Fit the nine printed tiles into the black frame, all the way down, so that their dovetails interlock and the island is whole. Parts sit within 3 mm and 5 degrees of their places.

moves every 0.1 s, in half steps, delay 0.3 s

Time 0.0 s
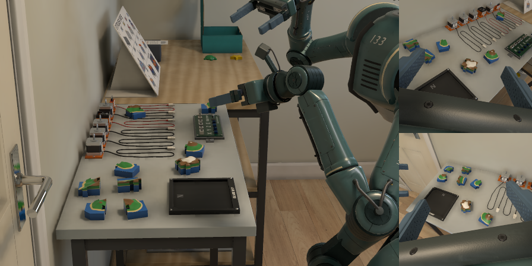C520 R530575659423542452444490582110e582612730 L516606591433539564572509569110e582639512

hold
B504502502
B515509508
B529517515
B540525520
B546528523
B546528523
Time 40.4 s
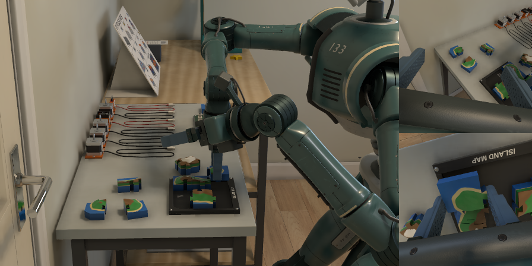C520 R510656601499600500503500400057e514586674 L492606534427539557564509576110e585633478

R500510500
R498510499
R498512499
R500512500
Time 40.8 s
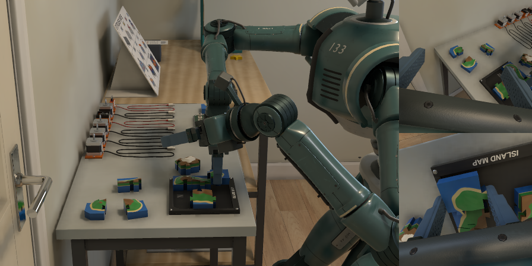C520 R510659601499600500503500400057e514588674 L492606534427539557564509576110e585633478

R502512501
R501512503
R501510503
hold
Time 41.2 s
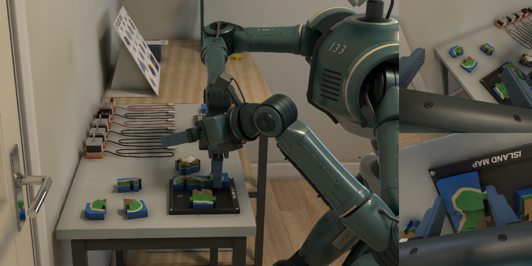C520 R510661601499600500503500400057e514589673 L492606534427539557564509576110e585633478

hold
R500500500500500500500
hold
hold
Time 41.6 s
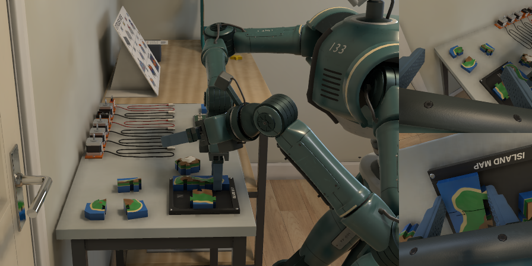C520 R510663601498600499503499400057e515590673 L492606534427539557564509576110e585633478

hold
R500500500500500500510
R500500500500500500508
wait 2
R500498500
R500492500
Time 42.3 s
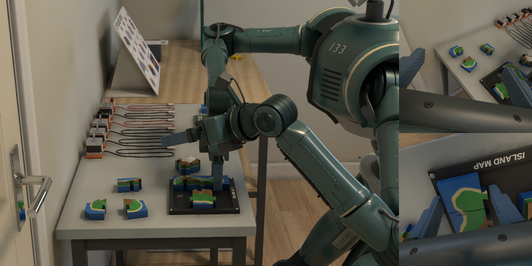C520 R510663601498600499503499400065e515590674 L492606534427539557564509576110e585633478

R497480498501504498500
R487462495502518497500
R473454486501536491504
R460462476498558487500
R448476469496574484500
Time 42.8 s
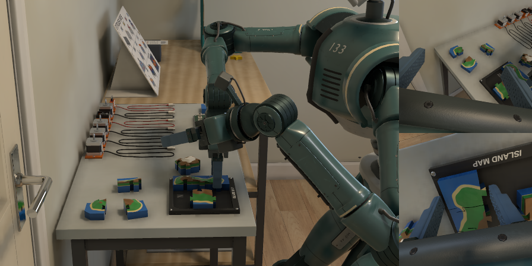C520 R509660601499600500500500400065e514589674 L492606534427539557564509576110e585633478

R444486465491580483500
R443490464489582484500
R443492464488582486500
R440494464487582487500
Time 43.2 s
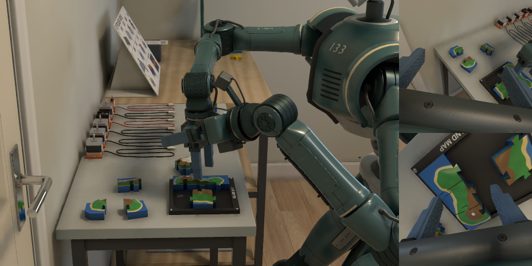C520 R501653595509600496457500410069e514587670 L492606534427539557564509576110e585633478

R436494462485582491500
R435496461482582494500e500506493
R435496461480580498500e498502492
R435496464479580499500
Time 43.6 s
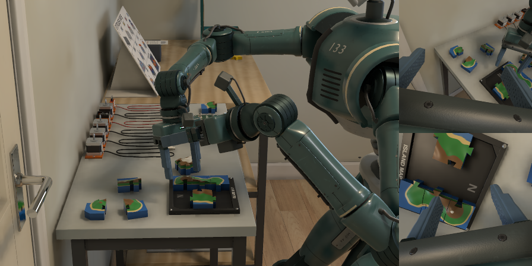C520 R488651588512597480414500449069e513590667 L492606534427539557564509576110e585633478

R433496465480582502500
R432498466481582505500
R431498468482580508500
R430498470482580510500
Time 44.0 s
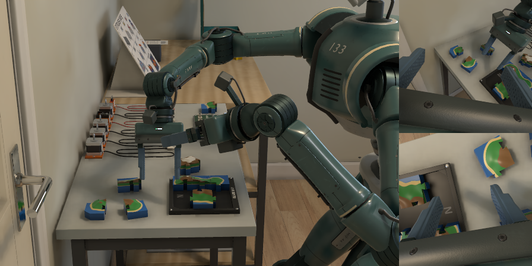C520 R474650580498593463400500506069e513592665 L492606534427539557564509576110e585633478

R429500471484580511500
R429500471486582515500
R429502474488582516500
R432502478490580520500
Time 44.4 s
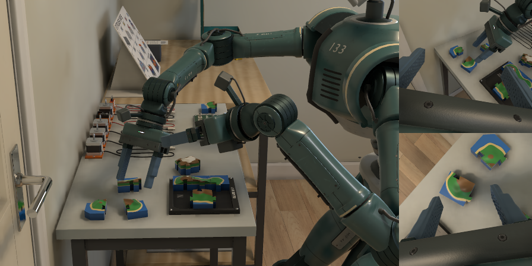C520 R460650573470587461420500560069e512591660 L492606534427539557564509576110e585633478

R432508481493580519500
R443510482496570519500
R462510489497548512500
R481510496500526507500
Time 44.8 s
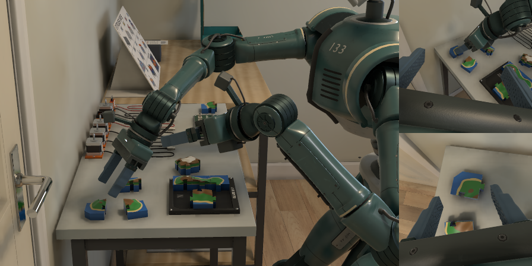C520 R447650569445580476460500592069e512592646 L492606534427539557564509576110e585633478

R493506500
hold
hold
R502510504500502500500
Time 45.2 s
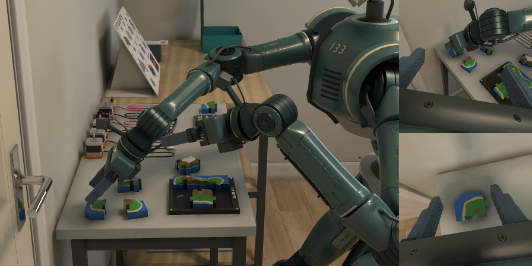C520 R438653566433575498497500600069e517596628 L492606534427539557564509576110e585633478

R503522507500504500500
R501536505500504500500
R499542502
R500534500
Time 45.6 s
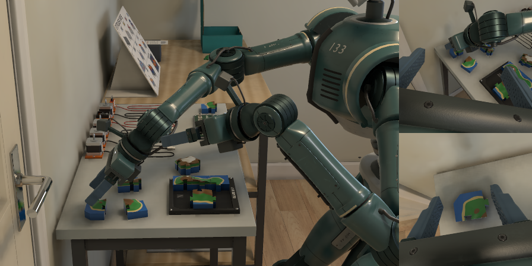C520 R438654566433574498498500600069e517596627 L492606534427539557564509576110e585633478

R501520498
R500510500
hold
R500500500
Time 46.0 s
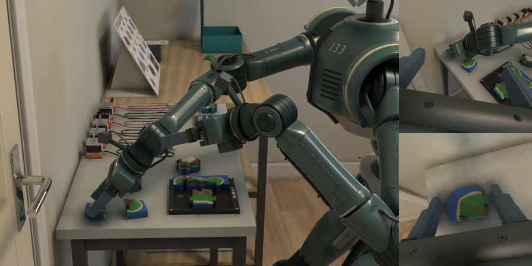C520 R438661567433574499499500600069e518601625 L492606534427539557564509576110e585633478

R500498500500500500479
hold
R500500500
hold
hold
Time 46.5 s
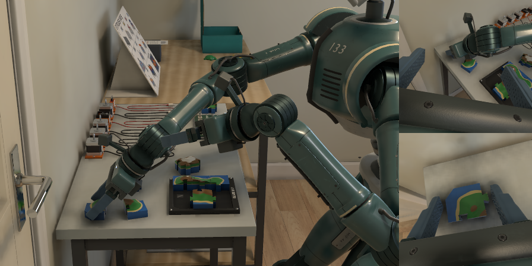C520 R438662567433574499499500600069e519601625 L492606534427539557564509576110e585633478

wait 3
R500492500
R504480500
R514462504
R533452508
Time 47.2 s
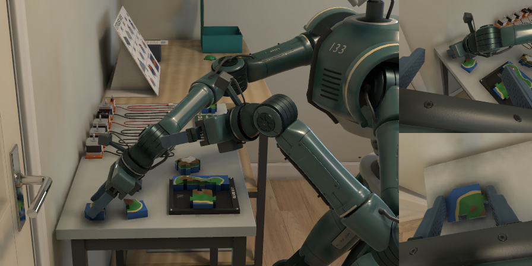C520 R438662567433574499499500600057e519601625 L492606534427539557564509576110e585633478

R565452513
R596464518500498500500e478454568
R613476521
R621486523
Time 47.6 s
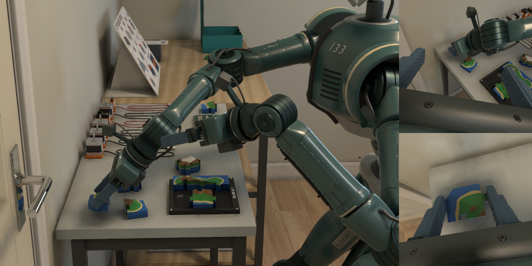C520 R442655568433574499499500600057e516596630 L492606534427539557564509576110e585633478

R619494522501498498500
R613500521
R596506518e499498513
R578512514e500502504
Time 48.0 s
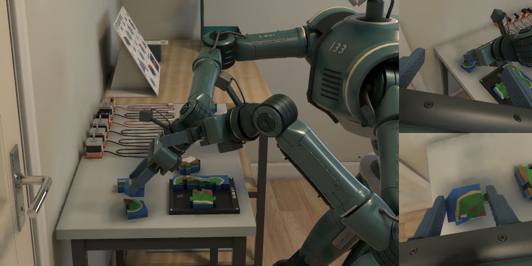C520 R464649571433574498498500600057e512589643 L492606534427539557564509576110e585633478

R550514509e500504500
R528514503
hold
R504504500
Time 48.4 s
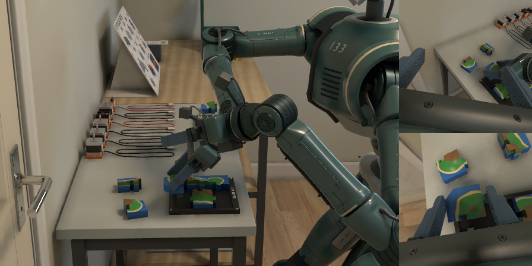C520 R484650575433574498497500600057e512588647 L492606534427539557564509576110e585633478

hold
hold
hold
R498502499
R498504499500502500500
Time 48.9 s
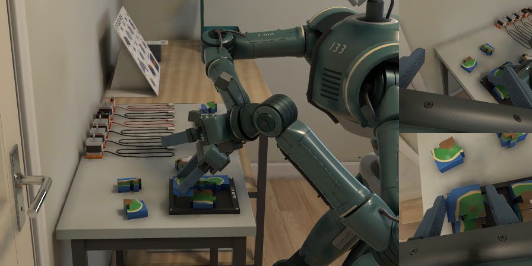C520 R488652576433574498497500600057e512589647 L492606534427539557564509576110e585633478

R498508499
R500510500
R500512500
R500512500
R500510500
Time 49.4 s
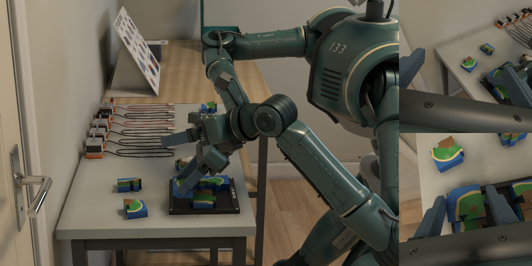C520 R487653576433574499498500600057e512590647 L492606534427539557564509576110e585633478

R500510500
R500512500
R500512500
R500512500
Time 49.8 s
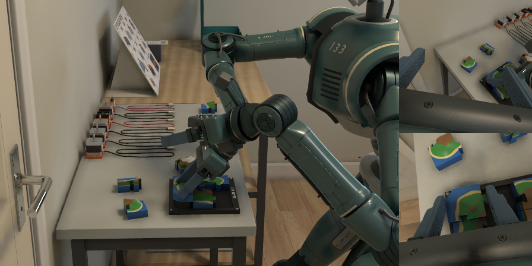C520 R487655576433574499498500600057e512591646 L492606534427539557564509576110e585633478

R502512501
R502512501
R500510500
R498510499
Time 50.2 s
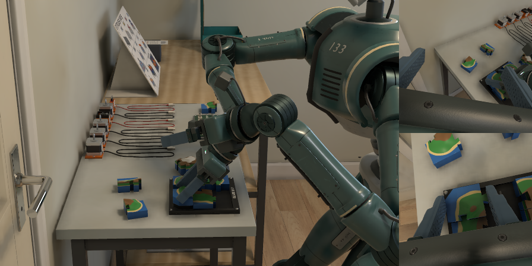C520 R487657576433574499498500600057e512593646 L492606534427539557564509576110e585633478

R499512497
R499512497
hold
hold
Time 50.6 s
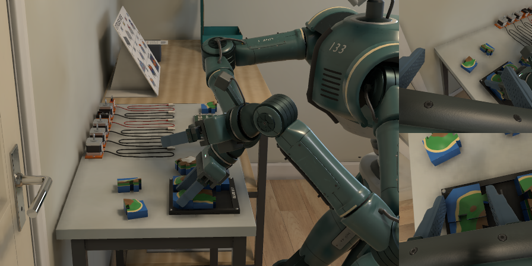C520 R487660576433574499498499600057e512594646 L492606534427539557564509576110e585633478

hold
R500500500
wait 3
R500500500500500500510
R500500500500500500508
hold
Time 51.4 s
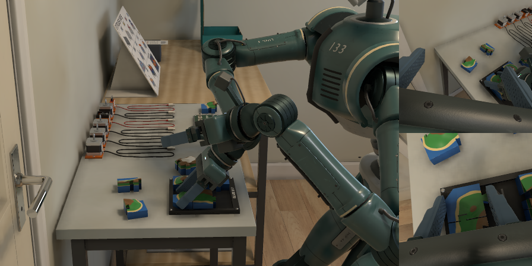C520 R487661576433574499498499600057e513595646 L492606534427539557564509576110e585633478

hold
R498498499
R499494497
R498484496499498497504
R489468496499496495500
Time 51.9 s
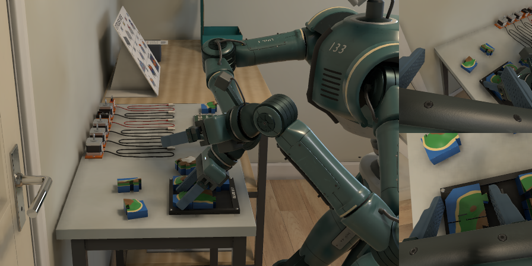C520 R487661576433574499498499600065e513595646 L492606534427539557564509576110e585633478

R474456494500492488500
R449456488503486476500
R430464481503480467500
R417478479505476464500
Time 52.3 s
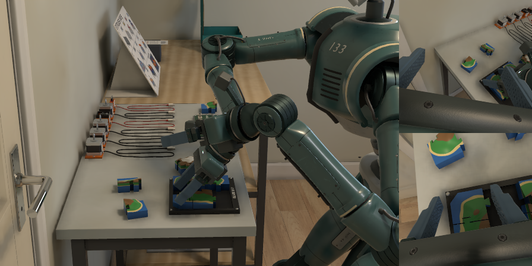C520 R486656575435576497496500600069e512593647 L492606534427539557564509576110e585633478

R420496478508476463500
R434510482507480469500
R453518486504484477500
R474518494503490488500
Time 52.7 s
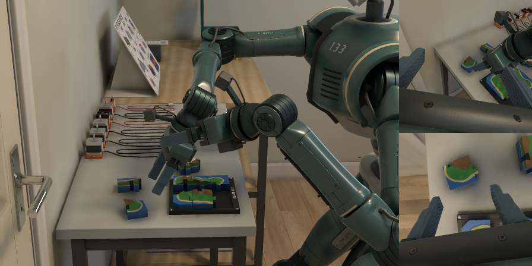C520 R471650571456589492481500598069e512588648 L492606534427539557564509576110e585633478

R489514496
R498508499501498498500
hold
hold
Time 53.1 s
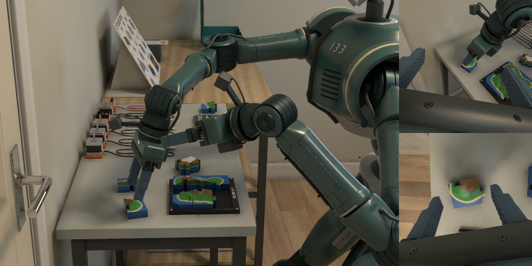C520 R462653569470595491472500596069e513591640 L492606534427539557564509576110e585633478

R502512501
R503524502
R503536502
R502540501
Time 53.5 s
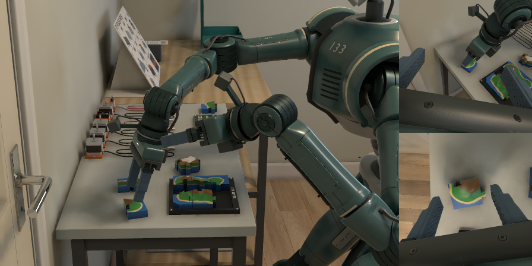C520 R462654568471595491471500596069e513591639 L492606534427539557564509576110e585633478

R501534498
R501522498
hold
R500502500
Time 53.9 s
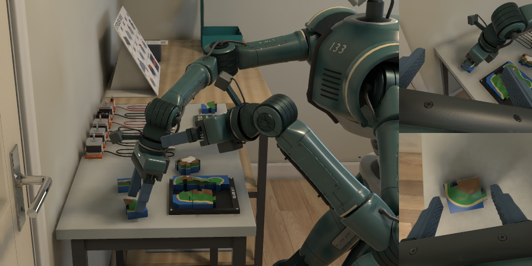C520 R463661569471595491471500596069e514595639 L492606534427539557564509576110e585633478

hold
R500500500499502502479
hold
R500500500500500500500
hold
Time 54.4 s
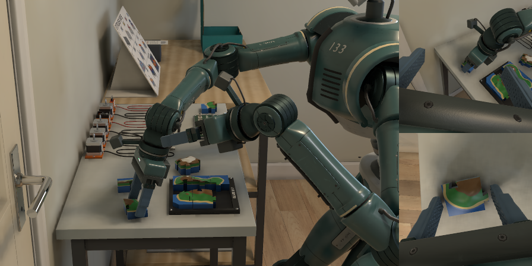C520 R463663569471595491471500596069e514596638 L492606534427539557564509576110e585633478

hold
hold
hold
hold
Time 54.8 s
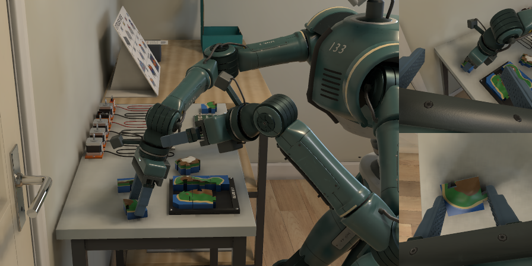C520 R463663569470595491472500596057e514596638 L492606534427539557564509576110e585633478

R500490500
R503480502
R519464504502504501500
R542454508500506500500
R572454512500510500500
R597464516501514498500
R615474517501516498500
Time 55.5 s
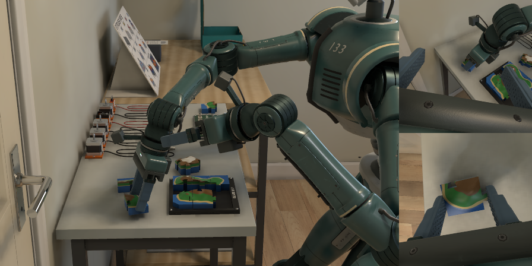C520 R464659569470595492473500596057e513594640 L491606534427539557564509576110e585633478

R621484519501518498500
R620492520500518500500
R614500519501518498500e500494504
R599506517501514498500e500498496
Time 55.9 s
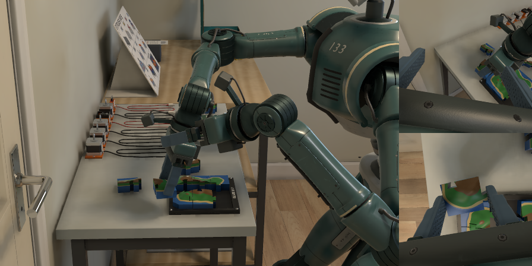C520 R483651572469595494481500598057e512588648 L492606534427539557564509576110e585633478

R579512512501512498500e500500493
R550514506e501508491
R528512503
R511508502498502499500
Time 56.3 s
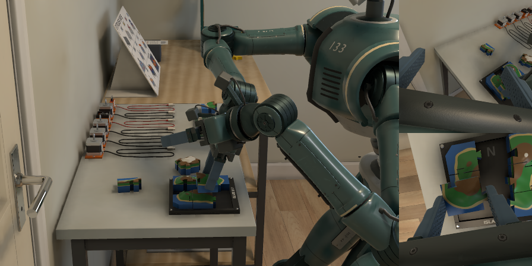C520 R504650575469595498492500600057e512587650 L492606534427539557564509576110e585633478

hold
R500502500500500500500
hold
hold
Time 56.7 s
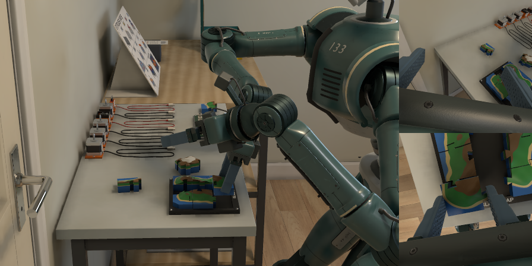C520 R513653577469595499496500600057e512588649 L492606534427539557564509576110e585633478

R498500499
R498504496500502500500
R499508497
R500510500
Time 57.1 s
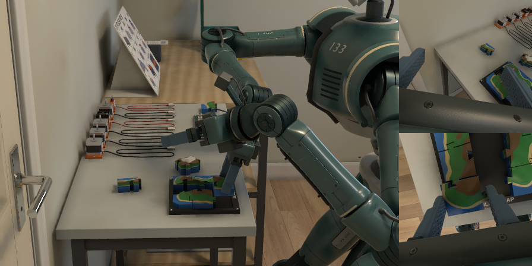C520 R513653577469595499497500600057e512588649 L492606534427539557564509576110e585633478

R500510500
R500512500
R501512498
R500512500
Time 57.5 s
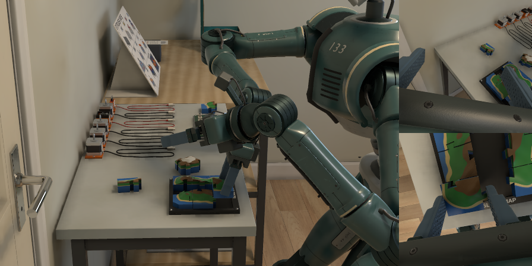C520 R513654576469595499497500600057e512589648 L492606534427539557564509576110e585633478

R500512500
R500512500
R500512500
R499512502
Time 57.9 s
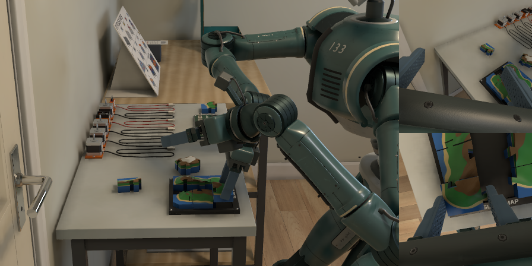C520 R513657576469595499497500600057e512590648 L492606534427539557564509576110e585633478

R499510502
R499510502
R500510500
R501512498
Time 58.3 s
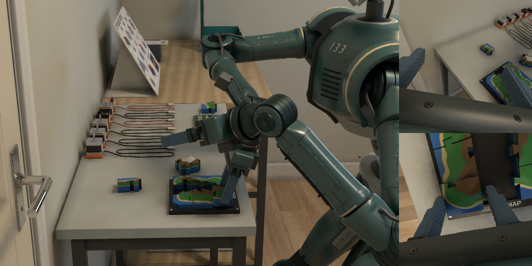C520 R513660576469595499497500600057e512592648 L492606534427539557564509576110e585633478

R502510497
hold
hold
R501502498500500500510
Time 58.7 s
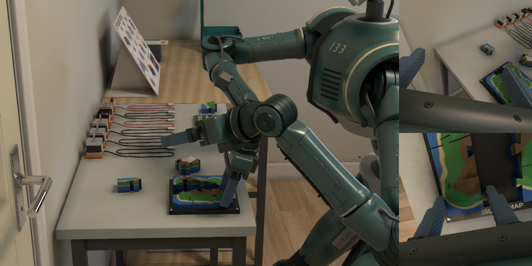C520 R513662577469595499498500600057e512593648 L492606534427539557564509576110e585633478

R501502498500500500508
hold
hold
R502498501
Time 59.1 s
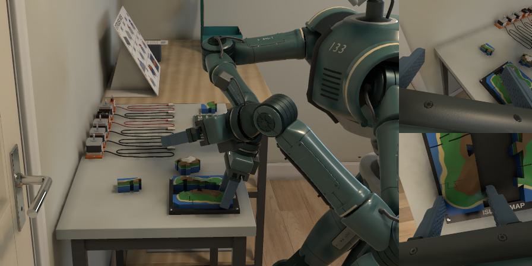C520 R513662576469595499498500600060e512594647 L492606534427539557564509576110e585633478

R500490500
R500476504
R499458513498506499500
R498448531499518497496
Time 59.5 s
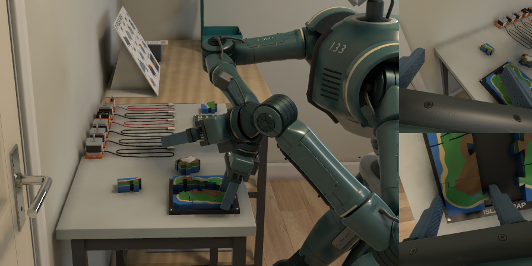C520 R513663576469595499498500600065e512594647 L492606534427539557564509576110e585633478

R497454568501540491500
R499468599498560487500e503488581
R497480619497570486500e510494604
R498490625495574485500e521500617
